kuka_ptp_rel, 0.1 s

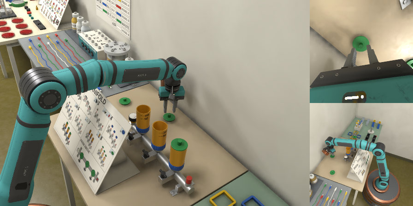R joints 43 18 85 0 76 -63, 630 -530 54, 0 0 -100, -34 94 0, 32. Base. Camera -437 -614 901, 79 12 -61, 19 -98 5

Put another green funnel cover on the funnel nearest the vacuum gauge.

PTP_REL {A1 0.05, A2 0.22, A3 0.43, A4 -0.01, A5 -0.63, A6 -0.05}
